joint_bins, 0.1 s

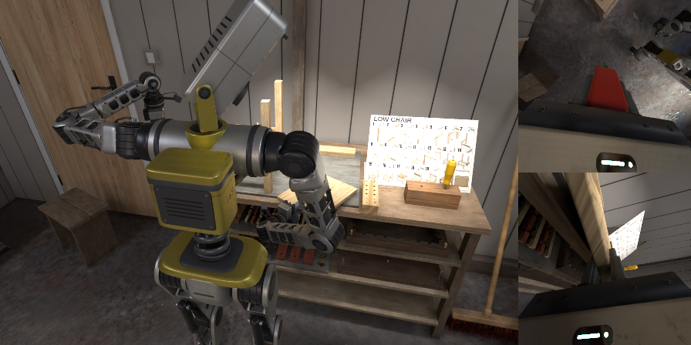R joints 9 19 -68 78 108 90 25, 411 -186 796, 87 -49 -2, 2 -1 100, 18. L joints 66 76 -51 118 -87 107 -19, 357 339 1076, 0 0 -100, -87 -50 0, 42. Torso joints 471. Base. Camera -647 -332 1620, 81 24 -53, 26 -96 -4

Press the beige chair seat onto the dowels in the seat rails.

127 132 130 140 129 129 120 0 128 128 128 128 128 128 128 74 128 128 128 128
